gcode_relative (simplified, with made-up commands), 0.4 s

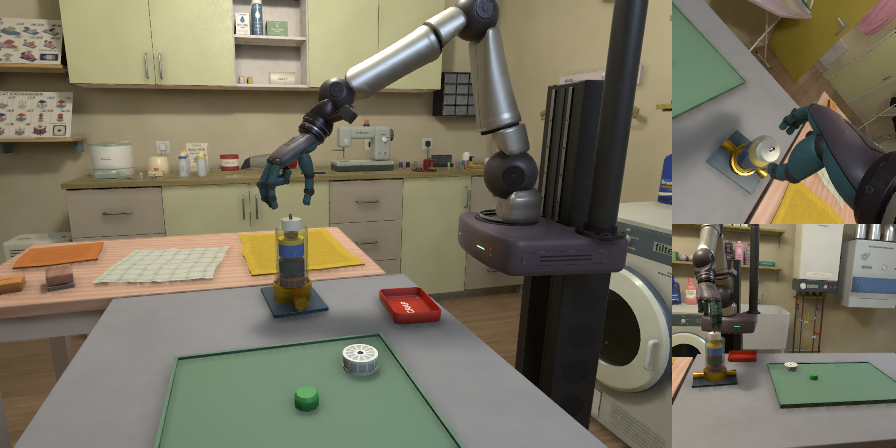R 559 69 1039, 1 0 -100, 92 39 1, 58, tips 15 11 124, 23 83 126, 6 83 125, -10 40 66, -22 39 59. Base. Camera 549 941 1187, -9 -97 -22, -100 10 0

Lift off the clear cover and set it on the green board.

G91 G1 X0.1 Y-1.1 Z-26.8 A0.0 B0.6 C-0.5 S57.4
